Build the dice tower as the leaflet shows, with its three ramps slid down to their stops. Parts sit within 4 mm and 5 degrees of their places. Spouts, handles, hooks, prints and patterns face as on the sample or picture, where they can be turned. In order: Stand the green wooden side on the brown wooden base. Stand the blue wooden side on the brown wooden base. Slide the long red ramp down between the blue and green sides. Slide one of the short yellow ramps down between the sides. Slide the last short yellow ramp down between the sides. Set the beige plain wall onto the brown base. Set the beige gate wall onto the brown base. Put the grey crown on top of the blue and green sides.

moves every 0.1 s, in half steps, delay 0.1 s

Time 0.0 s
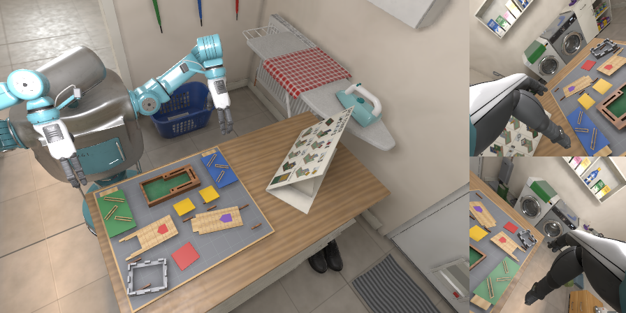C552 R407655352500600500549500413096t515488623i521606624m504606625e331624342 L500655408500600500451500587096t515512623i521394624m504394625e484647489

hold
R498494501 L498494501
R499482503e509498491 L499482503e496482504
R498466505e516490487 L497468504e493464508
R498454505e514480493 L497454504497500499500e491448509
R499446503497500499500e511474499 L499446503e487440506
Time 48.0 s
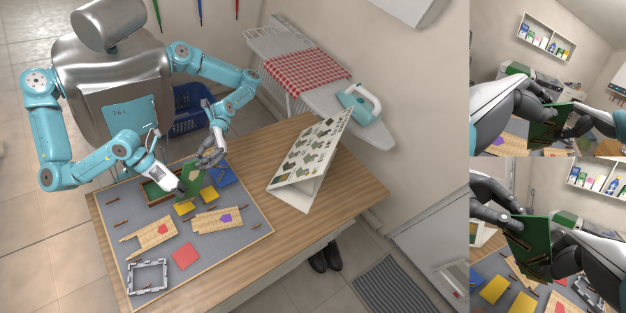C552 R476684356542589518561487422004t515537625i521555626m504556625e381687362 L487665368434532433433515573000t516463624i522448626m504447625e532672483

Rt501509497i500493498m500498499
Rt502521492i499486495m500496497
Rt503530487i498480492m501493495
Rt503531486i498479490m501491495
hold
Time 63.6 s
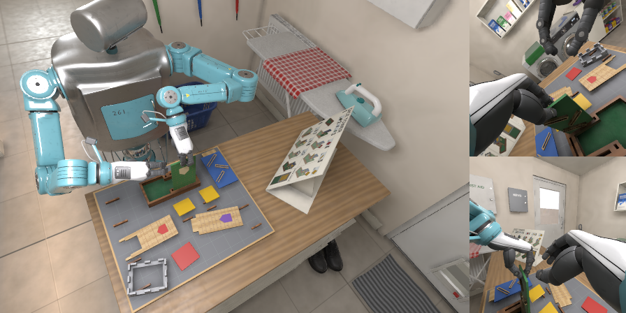C552 R457667366548562562588464468024t515527624i521567625m505566625e369699366 L473685383503600493444508583001t515462623i521447626m504445625e521646444

R504502505499478489500 L501498502t500501500i500498500m500498500
R505504506499472487500 L500488500t500501500m500498500
R505502506499468485500 L501476502t500502500i500497500m500497500
R505504506499468485500e520486495 L503462505500504500500t500509500i500488499m500492500
R506504508499468485500e515480489 L506454513500508500500t500514500i500483500m500487500
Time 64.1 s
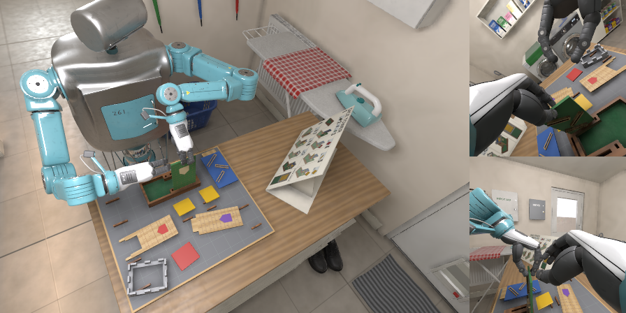C552 R458668367539557572588453489024t515527624i521567625m505566625e374699367 L474682384503600493444507583007t515465624i521444626m504442625e521645444

R506504508499468485500e514474487 L514444525497516499500t500517500i500481499m500483500
R506504508501468484500e519472489 L524440537496524497500t500518500i500482499m500482500
R506504508499468485500e524470489 L532434549498530496500t500519500i500483499m500481500
R507504510499468485500e529470491 L534434555498534496500t500519501i500483500m500481501
R508504516500472487500e530480499 L537432556496538495500t500519500i500485500m500481500
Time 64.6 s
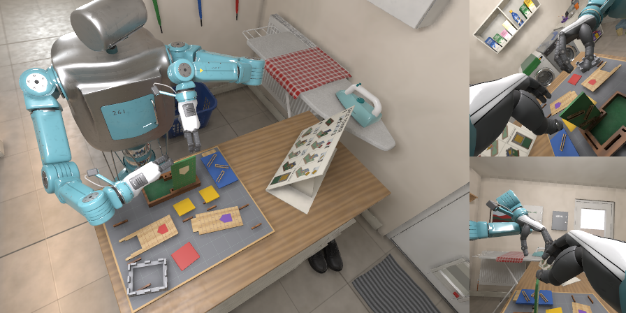C552 R459669370524553582580441514024t515527624i521567625m505566625e379692364 L479666393504599491462510592059t515490624i521416625m504417625e527639457

R509506529503480488500e524496509 L538432557496538495500t500517499i500483499m500481500
R509508551505490491500e500518513 L538432557497536495500t500513498i500486499m500486500
R506512570507498497500e479538516 L535434556498536496500m500492500
R506514579511506499500e466546516 L535446550498538496500
R507512576511508499500e464544517 L534466544498538496500
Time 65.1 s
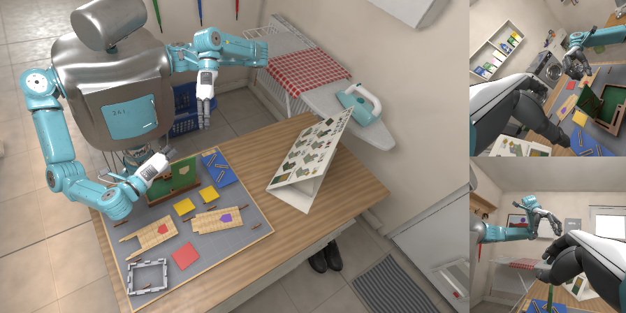C552 R461671383518547586573434521024t515527624i521567625m505566625e381693366 L489648408503599486496514599096t515512623i522394624m504394626e533638481

R506508559509508500500 L530506530500536496500
R503506539 L525544515503534496500
R501502517502502499500 L521578503505536497500
L519596498506536499500
L517604494506536499500
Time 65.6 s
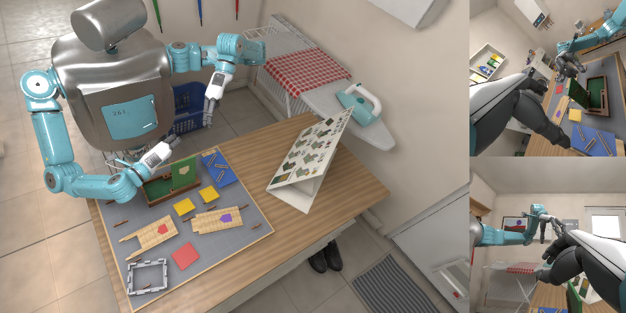C552 R462672394523543587573433514024t515527624i521567625m505566625e376701370 L496657413501599486530513595096t515512623i522395624m504394625e533646496

L517606494507534497500e497524521
L517606494507534497500
L517604494505536497500
L517604494505536497500
L515604495505536497500
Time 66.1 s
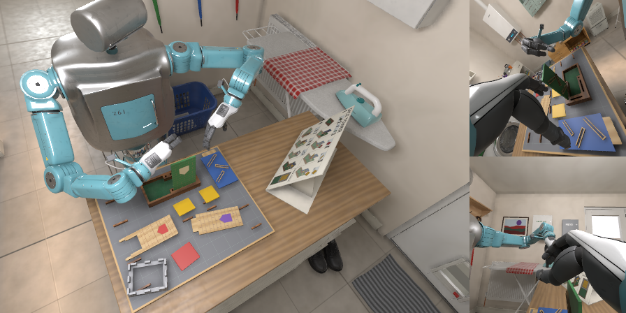C552 R462672394523543587573433514024t515527624i521567625m505566625e376701370 L500685412499600492559507581096t515512623i522395624m504394625e533654501

L515604495505536497500
L517602494505534497500
L515596495505532497500
L514586496504530498500
L510564498504522498500
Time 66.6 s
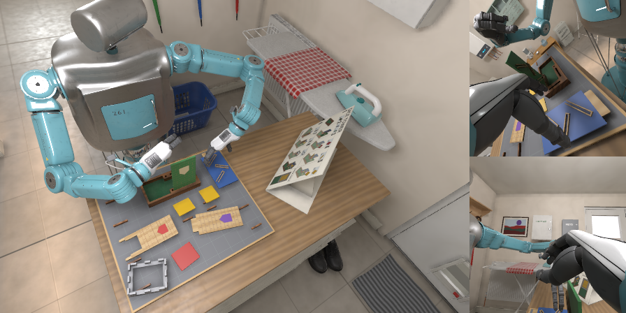C552 R462672394523543587573433514024t515527624i521567625m505566625e376701370 L504712411499600498581502559096t515512623i522395624m504394625e533663495

L506540499502514499500
L504518498
hold
hold
hold
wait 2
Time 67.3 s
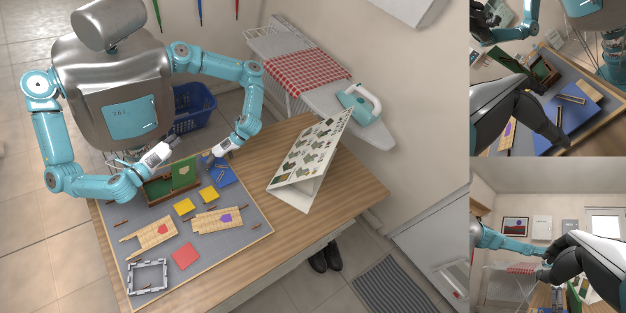C552 R462672394523543587573433514024t515527624i521567625m505566625e376701370 L506719410499600499586501552096t515512623i522395624m504394625e533667491

hold
L500506500e501494497
L500514500501500497500
L499522498
L498528496
L499530498
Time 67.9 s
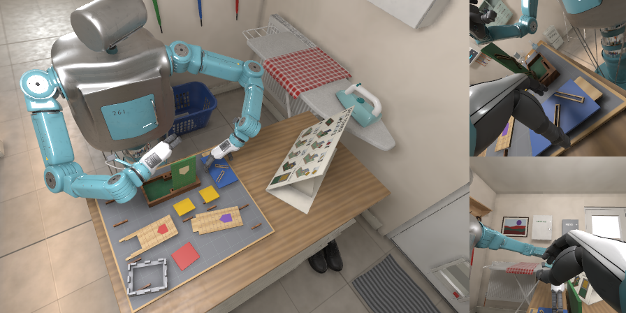C552 R462672394523543587573433514024t515527624i521567625m505566625e376701370 L506723410500600500586500552096t515512623i522395624m504394625e533667490

L500526500
L500516500
L500510500
hold
hold
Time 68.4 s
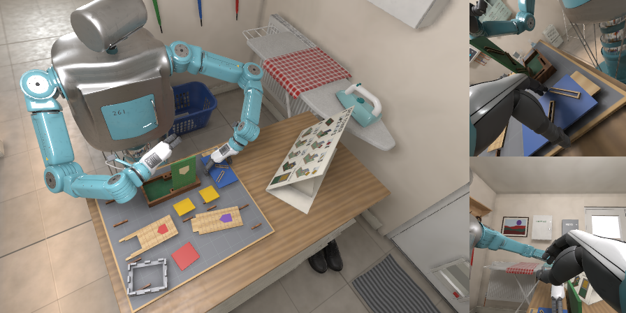C552 R462672394523543587573433514024t515527624i521567625m505566625e376701370 L506728410500600500586500552096t515512623i522395624m504394625e532669490

hold
Lt500490502i500505501m500505500
hold
Li500505501
Lt500497500i500505500m500505500
Lt500501500i500501500m500505500
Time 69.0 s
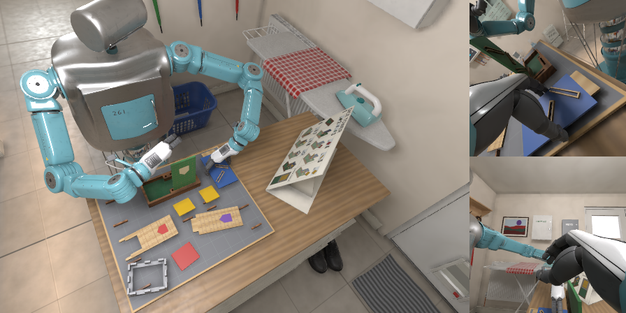C552 R462672394523543587573433514024t515527624i521567625m505566625e376701370 L506728410500600500586500552091t515504625i522399625m504398625e532669490

hold
Lt500496501i500502501m500499500
Lt500490501i499506501m500499500
Lt500487501i499507501m500501500
Lt500489501m500503500
Li500507501m500504500
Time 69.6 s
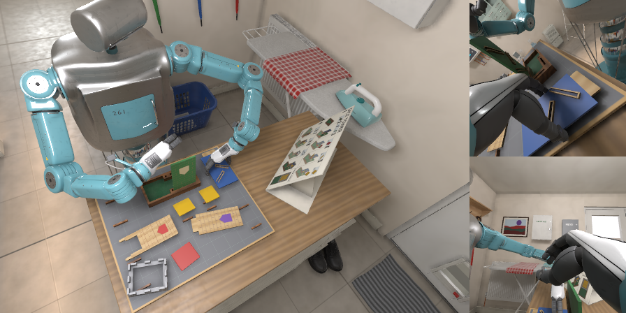C552 R462672394523543587573433514024t515527624i521567625m505566625e376701370 L506728410500600500586500552089t515504624i521401625m504400625e532669490

hold
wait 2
L500496500
L500492500
L498482501
L496472502500502500500
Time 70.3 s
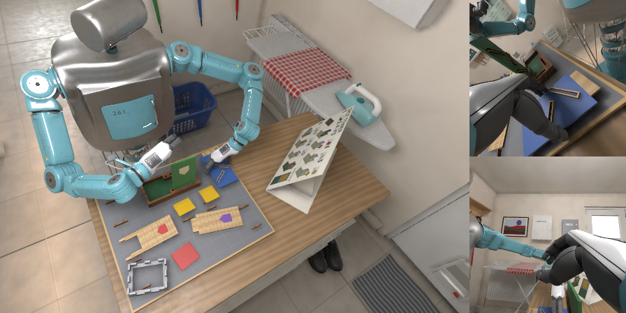C552 R462672394523543587573433514024t515527624i521567625m505566625e376701370 L506727410500600500586500552088t515503624i521401625m504400625e532669490

L491464504497506504500
L483460510493510510500
L474462519491516513500
L465468525488522517500
L460470528486524518500
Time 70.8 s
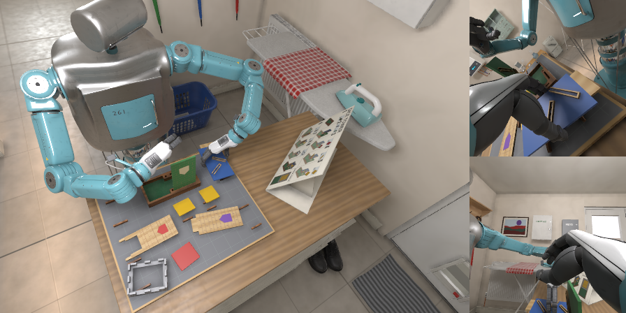C552 R462672394523543587573433514024t515527624i521567625m505566625e376701370 L501717413493600494590509543088t515503624i521401625m504400625e533667492

L458472528485526520500
L455472528485526520500
L457472527485526520500
L459470526485526520500
L461472525485526520500
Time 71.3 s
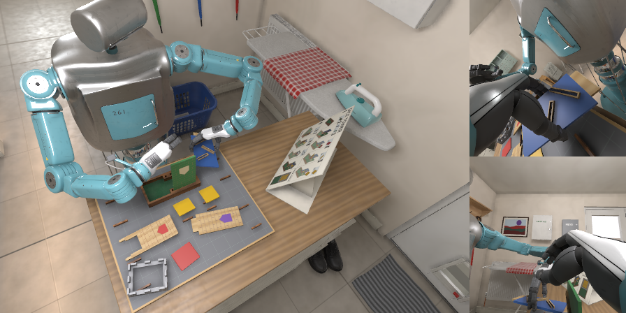C552 R462672394523543588573433514024t515527624i521567625m505566625e376701370 L489709420473595485594530518088t515503624i521401625m504400625e532667498

L464470517485526520500
L468466508485526520500e502502486
L473462499485526520500
L476460496487526519500
L477460493487526519500
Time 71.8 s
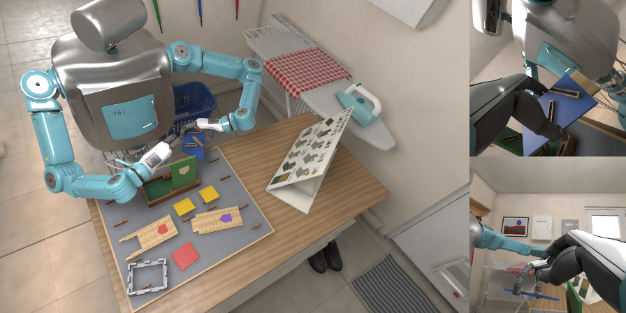C552 R462672394523543588573433514024t515527624i521567625m505566625e376701370 L479700422452586481588547490088t515503624i521401625m504400625e532668496

L479462492485524520500
L479462492485524520500
L479462492485526520500
L480464490486524518500
L482468491488520517500
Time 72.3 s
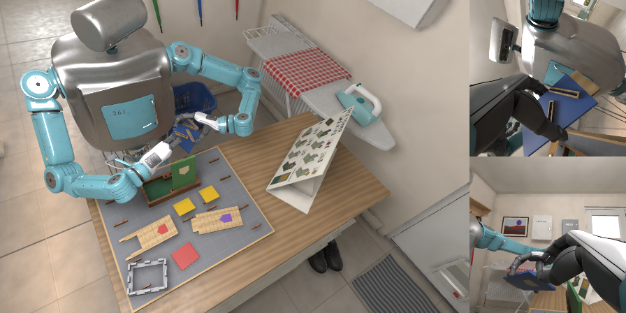C552 R462672394523543587573433514024t515527624i521567625m505566625e376701370 L473689421433573484572559464088t515503624i521401625m504400625e532672486

L487476495491516513500
L490486498494510507500
L495494498
hold
hold
